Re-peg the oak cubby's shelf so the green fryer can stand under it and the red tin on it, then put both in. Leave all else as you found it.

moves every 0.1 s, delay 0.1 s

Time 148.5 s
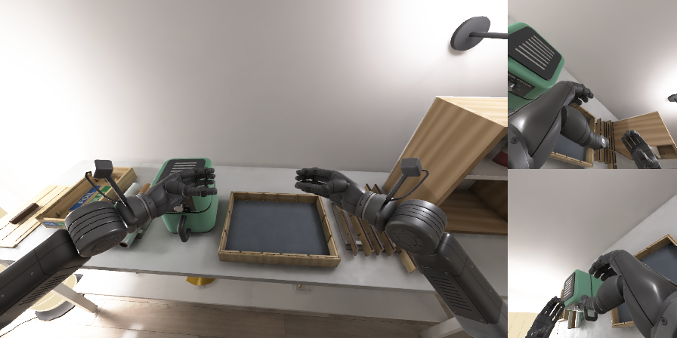C538 R530578335403507524525525594044t515517624i520576625m504576625r487577622l473579610e613616253 L475578335597506523524476406083t515503625i521404625m504404625r487404622l473403606e379601255 E500538

B507546502
B507544502
B506540502
B505536502
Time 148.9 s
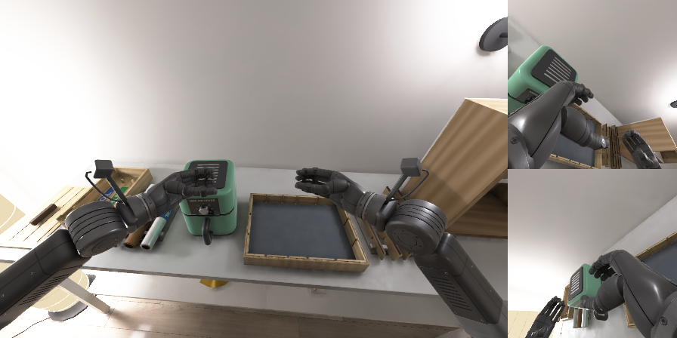C538 R530578335403507524525525594044t515517624i520576625m504576625r487577622l473579610e613616253 L475578335597506523524476406083t515503625i521404625m504404625r487404622l473403606e378601256 E500538

B505532502
B504529502
B503523501
B503519501
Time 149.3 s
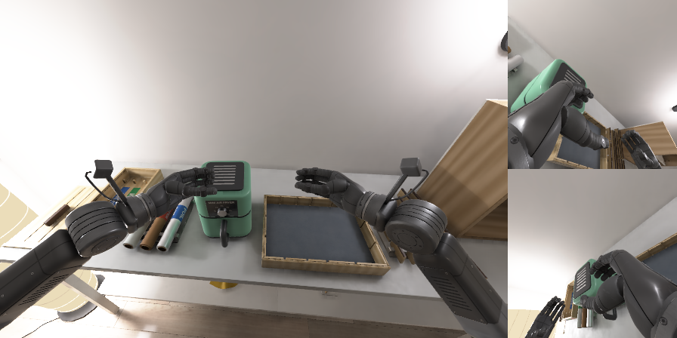C538 R530578335403507524525525594044t515517624i520576625m504576625r487577622l473579610e613616253 L475579335597506523524475406083t515503625i521404625m504404625r487404622l473403606e379601255 E500538

B503515501
B502511501
B501506500
hold
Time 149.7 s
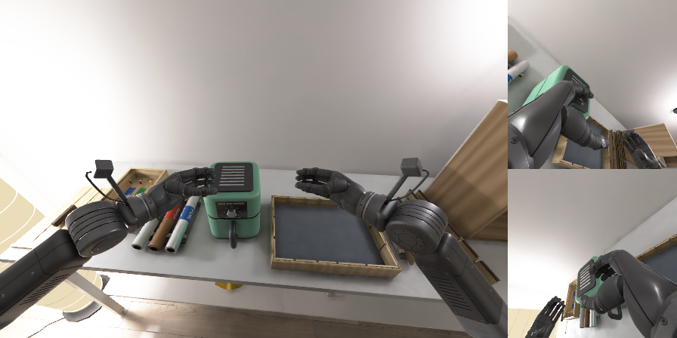C538 R531578335403507524525525594044t515517624i520576625m504576625r487577622l473579610e613616252 L475578335597506523524476406083t515503625i521404625m504404625r487404622l473403606e379601255 E500538

hold
hold
Lt511493501i500494499m500497500r500499500
Lt541470497i501482494m500485499r500493499l499499500
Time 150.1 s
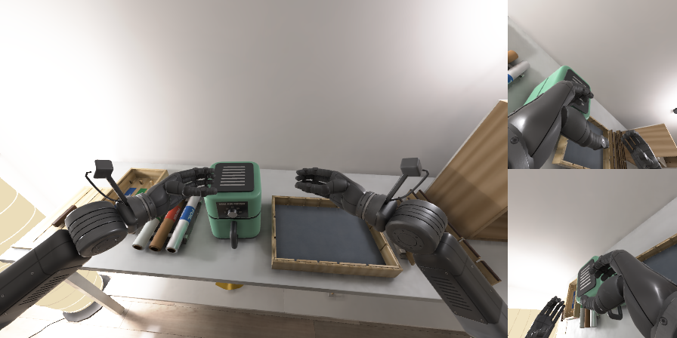C538 R530578335403507524525525594044t515517624i520576625m504576625r487577622l473579610e613616253 L475578335597507523524476406083t515503625i521404625m504404625r487404622l473403606e378601255 E500538

Lt557443481i504465483m500467495r499483496l497496498
Lt544423462i504465479m500457486r497465486l492483489
Lt503421453i504476483m500464482r496462480l489476481
Lt484446465i502489490r496471481l491479482
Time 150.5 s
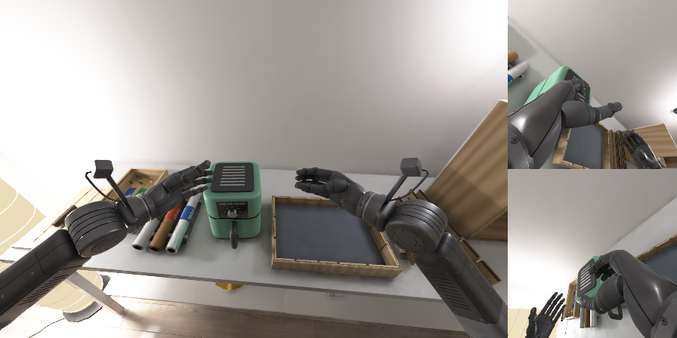C538 R530578335403507524525525594044t515517624i520576625m504576625r487577622l473579610e613616253 L475578335597506523524475406064t574450608i525371611m504372621r486385617l470398604e378601255 E500538

Lt479474484i501493493m500490491r498487489l494487486
Lt489493498i501495494m500493493r499495495l498495494
Lt495498500l499498497
Rt509505501i501508500m500503501
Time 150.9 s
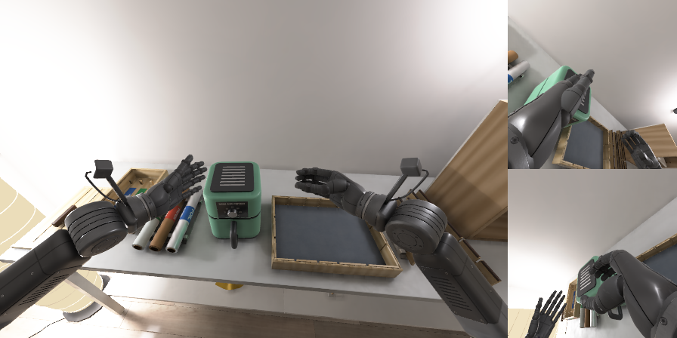C538 R530578335403507524525525594044t515517624i520576625m504576625r487577622l473579610e613616253 L475578335597507523524476406028t558397574i527358599m504349605r483356599l461378587e378601255 E500538

Rt537523495i502524498m500517503r499509501l499502499
Rt551545481i504547487m500539500r499522500l495513497
Rt542561463i505551479m500558488r496552488l491527491
Rt506565455i504537479m500559473r496555478l490533483
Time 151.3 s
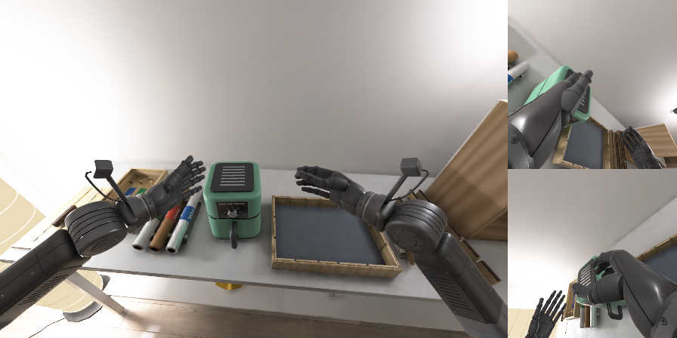C538 R530578335403507524525525594046t551537621i523602623m504595629r487587623l471582609e613616253 L475578335597507523524476406029t556396574i527357597m504347602r482355598l461380588e378601255 E500538

Rt487546466i502518486r497540478l493526484
Rt487522483i501507493r499517486l497515488
Rt493507495i500506494r499506493l498508492
R500500500t497503498l499505494
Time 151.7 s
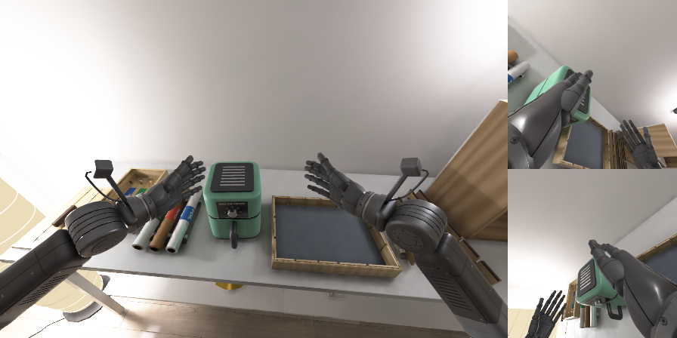C538 R530578335403507524525525594029t559602575i526639601m504653603r483642601l461618591e613616253 L475578335597506523524476406029t556396574i527357597m504347602r482355598l461380589e378601255 E500538

R496505503 L495504502500499500500
R492512507500501500500t498500501 L489510505501498500500
R486522513501503500500t499500501i500501499 L482518509501496501500
R481530517501504499500i501500500 L477525512501495501500
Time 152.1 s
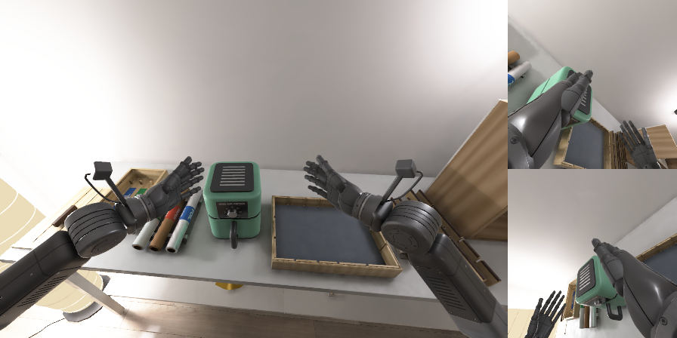C538 R529580336403507524525525594029t556604574i526644597m504654602r482645597l460622585e611617253 L473580336597506524525476406029t556396574i527357597m504347602r482355598l461380589e377601253 E500538

R476536520501504499500 L478532517501494501500
R475539521501504499500t501500500i500499500 L483538520501494501500
R475540522501505499500 L492541523501495501500
R475541522501505499500t499500500 L498543525501495501500
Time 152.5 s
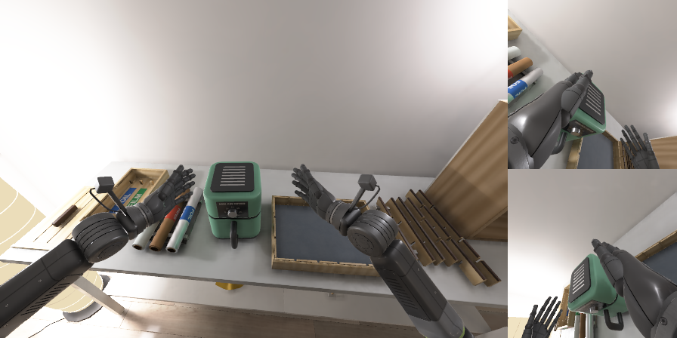C538 R521594344405507529530523593030t556604574i527643597m504654602r482645597l460622585e599627253 L465592342595507531532478408029t556396574i527357597m504347602r482355598l461380589e378603247 E500538

R475540522501505499500t497501500 L502542525501495501500
R475541522501505499500 L503544524501495501500
R477537521501505499500t499501500 L504540522501495501500
R479535519501504499500 L504536521500495501500
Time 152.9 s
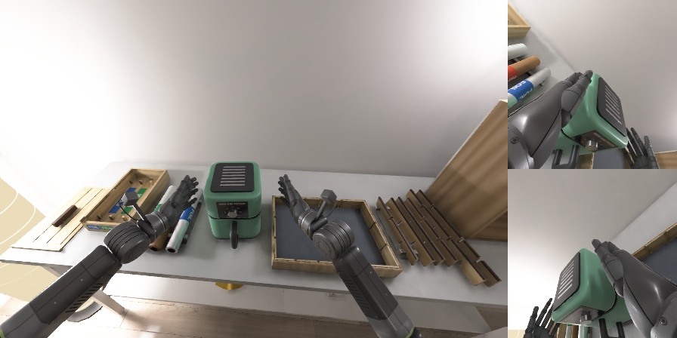C538 R510610353407508535536521591029t554604574i527643597m504654602r482645597l460622585e583634252 L464609352593508537538480410029t556396574i527357597m504347602r482355598l461380589e387614248 E500538

R483528515501503499500 L504529517500496501500
R487521511500503499500e482503502 L503521512500497501500
R494510506500502500500t500500501e490502502 L502511506
R499503503
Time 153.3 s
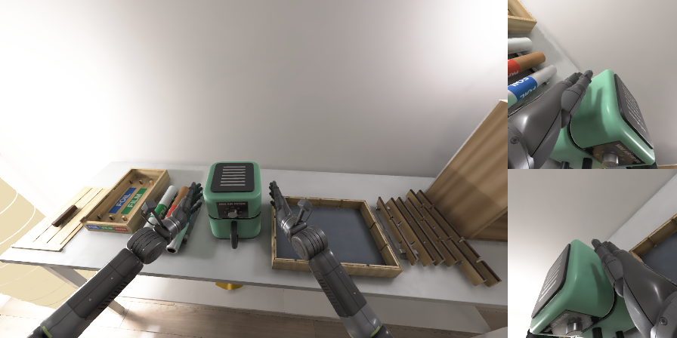C538 R503622360408509539540519590030t556604574i527643596m504654602r482645597l460622585e573637253 L466622359590509542543481412029t556396574i527357597m504347602r482355598l461380589e395622249 E500538

R501500500t501500500 L501500500
Rt500500499
hold
Rt497501500
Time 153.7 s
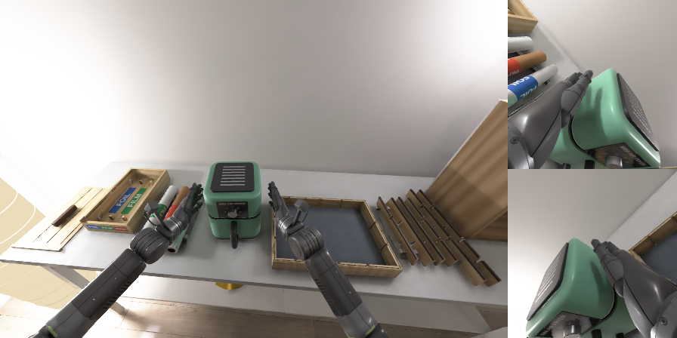C538 R502623361409509540541519589030t557603574i527643596m504654602r482645597l460622585e572637253 L466623360590509542543481412029t556396574i527357597m504347602r482355598l461380589e396622250 E500538

Rt494502500
Rt498501500 L501498500
Rt502499500
hold
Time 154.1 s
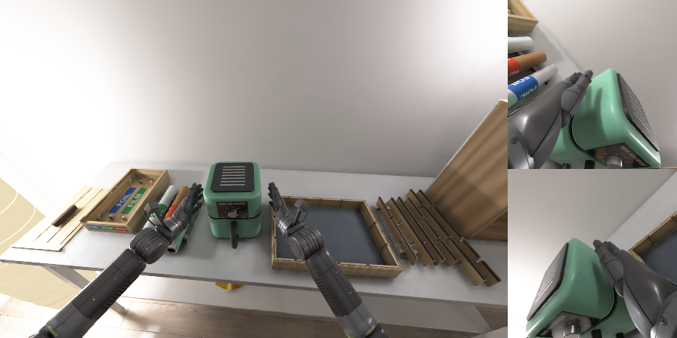C538 R502623360409509540541519589028t552605574i527643596m504654602r482645597l460622585e572637253 L466623360590509542543481412029t556396574i527357597m504347602r482355598l461380589e396622250 E500538

hold
R497504506 L504504505e504501505
R494509512 L508509511501499500500e509504510
R490513517500499500500 L512513516e515507513
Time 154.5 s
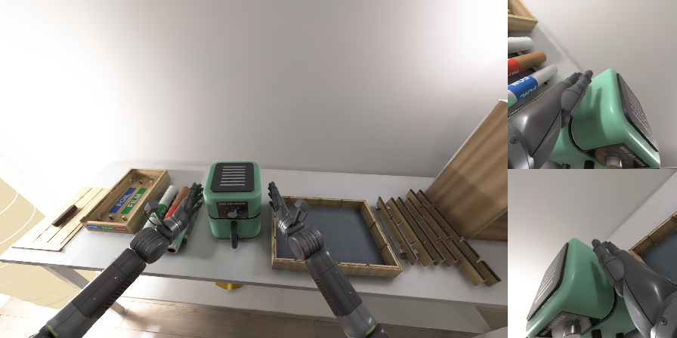C538 R502624361409509540541519589030t556604574i527643596m504654602r482645597l460622585e571637254 L466623361590509542543481412029t556396574i527357597m504347602r482355598l461380589e396622250 E500538

R489513518 L513513517
R486509513 L515509513
R485504506 L517505506500499501500
R483500500 L518501501
